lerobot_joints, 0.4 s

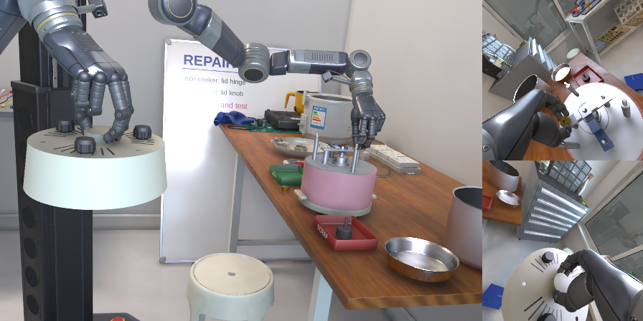R joints 69 43 -54 127 46 -103 12, 408 -267 306, 0 0 -100, 99 15 0, 32, tips 14 24 124, 23 69 125, 6 71 125, -10 43 56, -22 42 51. L joints 64 65 -51 39 82 -84 -79, 511 529 186, 0 0 -100, -73 68 0, 15, tips 16 -32 124, 24 -62 125, 6 -62 125, -10 -43 56, -22 -42 51. Torso joints 638. Base. Camera 927 -674 460, -53 80 -28, 81 58 9
{"right_j1.pos": 68.7, "right_j2.pos": 42.6, "right_j3.pos": -53.9, "right_j4.pos": 126.7, "right_j5.pos": 46.2, "right_j6.pos": -103.5, "right_j7.pos": 11.9, "right_grip.pos": 33, "right_thumb_x.pos": 14.3, "right_thumb_y.pos": 23.6, "right_thumb_z.pos": 123.9, "right_index_x.pos": 23.4, "right_index_y.pos": 69.4, "right_index_z.pos": 125.2, "right_middle_x.pos": 5.9, "right_middle_y.pos": 71.2, "right_middle_z.pos": 125.3, "right_ring_x.pos": -10.0, "right_ring_y.pos": 43.0, "right_ring_z.pos": 55.7, "right_little_x.pos": -21.8, "right_little_y.pos": 41.6, "right_little_z.pos": 50.9, "left_j1.pos": 64.4, "left_j2.pos": 65.1, "left_j3.pos": -51.4, "left_j4.pos": 39.1, "left_j5.pos": 81.6, "left_j6.pos": -83.9, "left_j7.pos": -79.0, "left_grip.pos": 16, "left_thumb_x.pos": 15.8, "left_thumb_y.pos": -31.8, "left_thumb_z.pos": 123.6, "left_index_x.pos": 23.6, "left_index_y.pos": -61.7, "left_index_z.pos": 125.0, "left_middle_x.pos": 5.7, "left_middle_y.pos": -61.8, "left_middle_z.pos": 124.8, "left_ring_x.pos": -10.1, "left_ring_y.pos": -43.0, "left_ring_z.pos": 55.8, "left_little_x.pos": -21.9, "left_little_y.pos": -42.0, "left_little_z.pos": 50.6, "t1.pos": 637.7, "forward.pos": 0.0, "left.pos": 0.0, "turn_left.pos": 0.0}

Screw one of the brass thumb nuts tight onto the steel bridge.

{"right_j1.pos": 68.7, "right_j2.pos": 42.6, "right_j3.pos": -53.9, "right_j4.pos": 126.6, "right_j5.pos": 46.2, "right_j6.pos": -103.5, "right_j7.pos": 11.9, "right_grip.pos": 17, "right_thumb_x.pos": 17.0, "right_thumb_y.pos": 50.5, "right_thumb_z.pos": 115.0, "right_index_x.pos": 22.1, "right_index_y.pos": 56.7, "right_index_z.pos": 122.2, "right_middle_x.pos": 6.1, "right_middle_y.pos": 57.6, "right_middle_z.pos": 120.1, "right_ring_x.pos": -10.4, "right_ring_y.pos": 42.6, "right_ring_z.pos": 55.7, "right_little_x.pos": -21.1, "right_little_y.pos": 40.7, "right_little_z.pos": 51.6, "left_j1.pos": 65.4, "left_j2.pos": 64.4, "left_j3.pos": -52.2, "left_j4.pos": 41.6, "left_j5.pos": 81.2, "left_j6.pos": -82.1, "left_j7.pos": -75.1, "left_grip.pos": 17, "left_thumb_x.pos": 16.3, "left_thumb_y.pos": -31.1, "left_thumb_z.pos": 123.7, "left_index_x.pos": 23.7, "left_index_y.pos": -63.1, "left_index_z.pos": 125.0, "left_middle_x.pos": 5.7, "left_middle_y.pos": -63.3, "left_middle_z.pos": 124.8, "left_ring_x.pos": -10.2, "left_ring_y.pos": -42.7, "left_ring_z.pos": 55.8, "left_little_x.pos": -21.6, "left_little_y.pos": -42.0, "left_little_z.pos": 50.5, "t1.pos": 637.9, "forward.pos": 0.0, "left.pos": 0.0, "turn_left.pos": 0.0}
